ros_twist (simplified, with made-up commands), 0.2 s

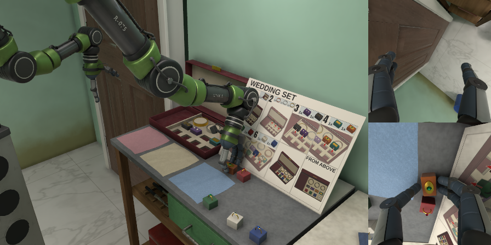R 471 -428 827, 1 0 -100, 99 -13 1, 34, tips 0 -26 146, 12 25 146, -12 25 147. L 596 220 955, 48 0 -88, -88 0 -48, 126, tips 0 75 145, 12 -74 147, -12 -74 147. Camera -424 -798 1514, 75 46 -47, 51 -86 -4

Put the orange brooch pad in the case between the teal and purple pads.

right_twist: {linear: {x: 0.000, y: 0.000, z: 0.000}, angular: {x: 0.00, y: 0.02, z: 0.00}}
right_gripper: {position: 0.034}
right_thumb: {thumb_x: 0.000, thumb_y: 0.000, thumb_z: 0.000}
right_index: {index_x: 0.000, index_y: 0.000, index_z: 0.000}
right_middle: {middle_x: 0.000, middle_y: 0.000, middle_z: 0.000}
left_twist: {linear: {x: 0.000, y: 0.000, z: 0.000}, angular: {x: 0.00, y: 0.00, z: 0.00}}
left_gripper: {position: 0.126}
left_thumb: {thumb_x: 0.000, thumb_y: 0.000, thumb_z: 0.000}
left_index: {index_x: 0.000, index_y: 0.000, index_z: 0.000}
left_middle: {middle_x: 0.000, middle_y: 0.000, middle_z: 0.000}
